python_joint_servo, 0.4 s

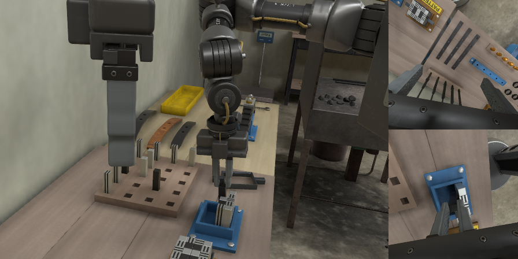R joints 95 37 -115 125 -67 -4 107, 391 -240 115, -10 4 -99, -92 38 11, 16. L joints 127 5 -129 67 -74 48 145, 614 156 406, 0 0 -100, 0 100 0, 110. Torso joints 807. Base. Camera 608 494 537, -17 -91 -36, -98 16 8
right.servo_j([1.653, 0.648, -2.014, 2.181, -1.176, -0.064, 1.874])
right.gripper.move(0.016)
left.servo_j([2.223, 0.084, -2.257, 1.163, -1.291, 0.833, 2.537])
left.gripper.move(0.110)
torso.move(0.807)
base.move(0.000, 0.000, 0.000)

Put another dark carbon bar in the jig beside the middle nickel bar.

right.servo_j([1.601, 0.643, -2.025, 2.147, -1.157, -0.108, 1.843])
right.gripper.move(0.012)
left.servo_j([2.224, 0.084, -2.257, 1.164, -1.291, 0.832, 2.537])
